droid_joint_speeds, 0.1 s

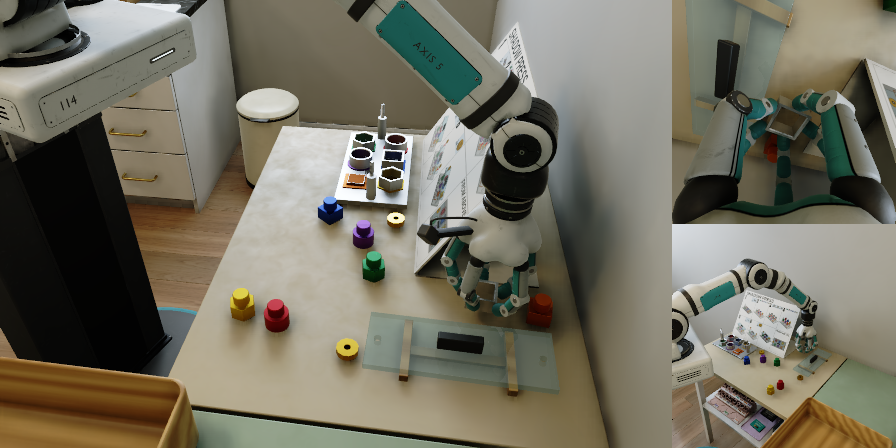R joints -10 68 60 -1 53 -66, 728 113 834, -3 -2 -100, 24 97 -3, 39, tips 0 -26 146, 28 -9 147, 18 25 147, -16 21 146, -29 -10 147. Torso joints 745. Base. Camera 834 -488 1418, -39 68 -62, 87 49 -1

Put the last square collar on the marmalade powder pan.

[0.23, -0.41, 0.49, -0.04, -0.10, -0.74, 0.84, 0.000, 0.000, 0.000, 0.000, 0.000, 0.000, -0.010, 0.000, 0.000, 0.011, -0.009, 0.001, 0.000, 0.000, 0.000, 0.000, 0.000, 0.000, 0.00]
